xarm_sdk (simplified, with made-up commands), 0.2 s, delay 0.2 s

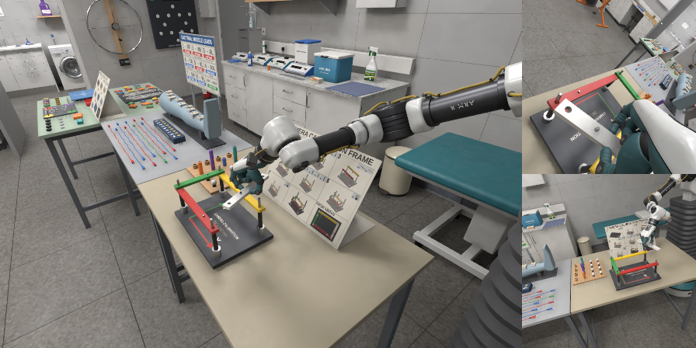R 391 -673 998, 0 1 -100, 37 -93 -1, 10, tips 18 29 107, 18 63 108, 7 45 63, -9 41 57, -21 38 54. Base. Camera 738 -91 1466, -48 -71 -52, -81 58 -4
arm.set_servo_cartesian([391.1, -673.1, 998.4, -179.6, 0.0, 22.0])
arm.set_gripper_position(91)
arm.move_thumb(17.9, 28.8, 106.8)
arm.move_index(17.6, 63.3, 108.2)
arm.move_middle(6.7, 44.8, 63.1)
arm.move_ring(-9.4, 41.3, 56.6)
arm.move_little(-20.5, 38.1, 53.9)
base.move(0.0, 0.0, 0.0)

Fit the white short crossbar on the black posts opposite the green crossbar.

arm.set_servo_cartesian([410.6, -674.4, 999.8, -179.6, 0.0, 11.9])
arm.set_gripper_position(0)
arm.move_thumb(18.4, 40.1, 101.2)
arm.move_index(20.0, 50.1, 101.4)
arm.move_middle(6.7, 44.9, 63.1)
arm.move_ring(-9.6, 41.5, 56.1)
arm.move_little(-20.4, 38.8, 53.8)
base.move(0.1, 0.0, 0.0)
